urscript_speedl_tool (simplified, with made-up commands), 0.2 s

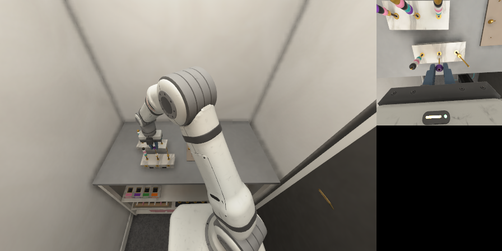R -196 591 441, 0 100 0, 100 0 3, 18. Base. Camera 1617, 0 69 72, 100 0 0

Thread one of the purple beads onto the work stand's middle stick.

speedl(in_tool([-0.001, -0.003, 0.100, 0.00, 0.00, 0.00]), a=5)
rq_move(218)
set_base([0.000, 0.000, 0.00])
